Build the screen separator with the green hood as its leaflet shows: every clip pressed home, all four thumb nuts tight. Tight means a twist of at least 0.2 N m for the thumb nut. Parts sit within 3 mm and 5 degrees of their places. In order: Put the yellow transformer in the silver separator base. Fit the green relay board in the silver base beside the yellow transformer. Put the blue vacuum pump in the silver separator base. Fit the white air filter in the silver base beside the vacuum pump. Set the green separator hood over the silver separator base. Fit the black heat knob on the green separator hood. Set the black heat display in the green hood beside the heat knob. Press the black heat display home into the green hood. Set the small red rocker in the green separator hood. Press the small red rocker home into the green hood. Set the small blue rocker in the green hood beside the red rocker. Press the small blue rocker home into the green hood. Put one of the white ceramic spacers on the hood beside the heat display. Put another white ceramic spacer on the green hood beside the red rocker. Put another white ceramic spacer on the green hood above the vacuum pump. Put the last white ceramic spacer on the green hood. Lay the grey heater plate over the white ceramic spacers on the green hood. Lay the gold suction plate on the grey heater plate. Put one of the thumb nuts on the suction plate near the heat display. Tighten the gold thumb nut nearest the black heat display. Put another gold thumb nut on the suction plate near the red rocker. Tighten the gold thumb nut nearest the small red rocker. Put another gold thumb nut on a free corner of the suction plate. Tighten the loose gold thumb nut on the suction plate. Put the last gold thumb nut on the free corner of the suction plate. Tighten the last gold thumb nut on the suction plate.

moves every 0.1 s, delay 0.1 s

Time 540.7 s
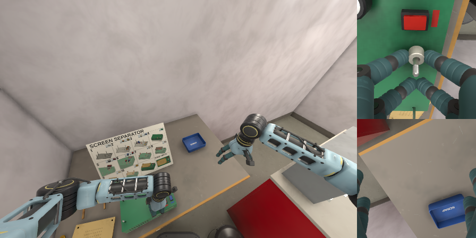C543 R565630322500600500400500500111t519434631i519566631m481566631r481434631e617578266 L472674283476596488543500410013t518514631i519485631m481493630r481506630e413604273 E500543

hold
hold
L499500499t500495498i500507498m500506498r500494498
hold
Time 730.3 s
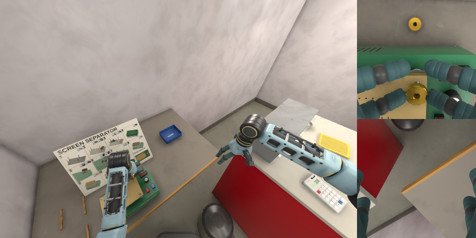C543 R565631322500600500400500500111t519434631i519566631m481566631r481434631e617578266 L437668316491599512581500559012t518515608i519487607m481482609r481518609e455623235 E500543

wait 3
L500500500
L500501500
L500502500
L500503500
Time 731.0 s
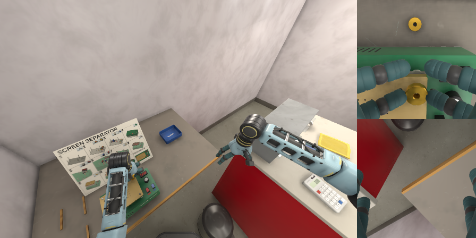C543 R565631322500600500400500500111t519434631i519566631m481566631r481434631e617578266 L437668316491599513581500559012t518515608i519487607m481482609r481518609e455623235 E500543

L499503500
L499503499
L499503499
hold
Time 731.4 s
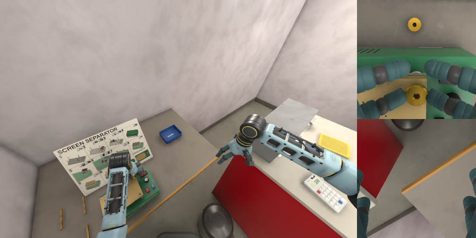C543 R565631322500600500400500500111t519434631i519566631m481566631r481434631e617578266 L437669317491599512581500559012t518515608i519487607m481482609r481518609e455623235 E500543

L500502499
L499502499
L499503499
L499499499
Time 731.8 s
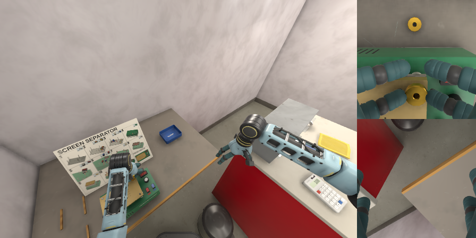C543 R565631322500600500400500500111t519434631i519566631m481566631r481434631e617578266 L438670317491599513581500559012t518515608i519487607m481482609r481517609e455623235 E500543

hold
hold
hold
hold
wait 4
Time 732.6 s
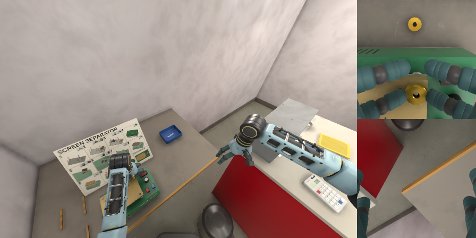C543 R565631322500600500400500500111t519434631i519566631m481566631r481434631e617578266 L437670316491599513581500559012t518515608i519487607m481482609r481517609e455623235 E500543

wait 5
L501500501500508500500
L502500501500517500500
L503500501500523500500
L503500501500525500500
L503500501500525499500
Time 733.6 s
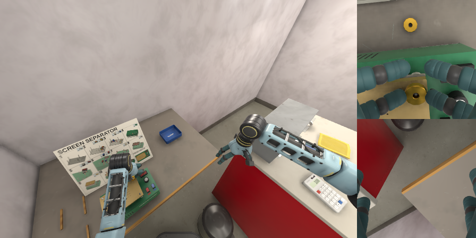C543 R565631322500600500400500500111t519434631i519566631m481566631r481434631e617578266 L438670317492599514588500547012t518514608i519487607m481482609r481517609e453623234 E500543

L503500501500526499500
L503500500500526499500
L503500500500526500500
L503500499500525500500
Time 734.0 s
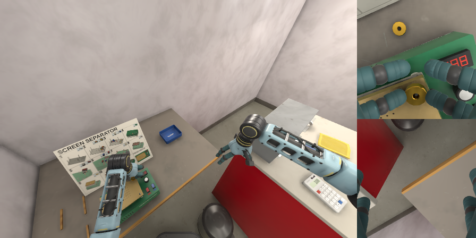C543 R565631322500600500400500500111t519434631i519566631m481566631r481434631e617578266 L439670318497599516598500520012t518514608i519487607m481482609r481517609e448624234 E500543

L503500499500525500500
L503500499500525500500e480500500
L503499498500526499500
L503499498500526499500
